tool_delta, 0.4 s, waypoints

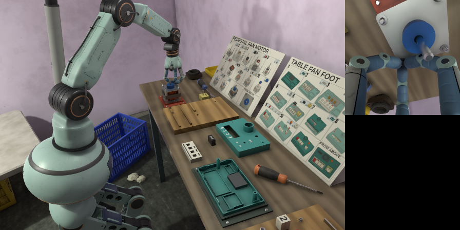R -38 550 1291, 0 100 0, -81 0 59, 6, tips 0 -11 133, 11 6 133, -9 5 134. Base. Camera 633, -5 50 87, 100 9 0

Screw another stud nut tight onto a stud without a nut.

R500500500501500578494t500503497i494496495m505497495 B500500500
